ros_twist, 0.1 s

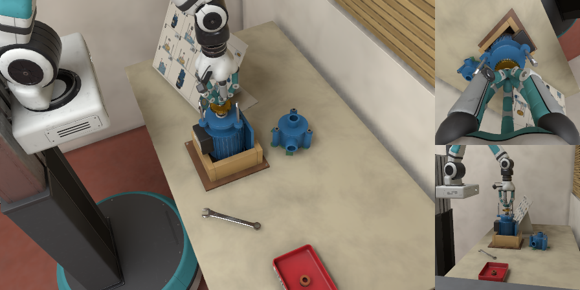R 450 -93 262, 0 0 -100, 7 100 0, 8, tips 0 -12 147, 12 -4 147, 7 9 147, -7 10 147, -12 -4 147. Base. Camera 230 -786 973, 17 60 -78, 93 -37 -8

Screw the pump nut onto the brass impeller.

twist: {linear: {x: 0.000, y: 0.000, z: 0.000}, angular: {x: 0.03, y: 0.01, z: -1.95}}
gripper: {position: 0.000}
thumb: {thumb_x: 0.000, thumb_y: 0.000, thumb_z: 0.000}
index: {index_x: 0.000, index_y: 0.000, index_z: 0.000}
middle: {middle_x: -0.005, middle_y: -0.011, middle_z: -0.003}
ring: {ring_x: 0.000, ring_y: 0.000, ring_z: 0.000}
little: {little_x: 0.000, little_y: 0.000, little_z: 0.000}
cmd_vel: {linear: {x: 0.000, y: 0.000}, angular: {z: 0.00}}
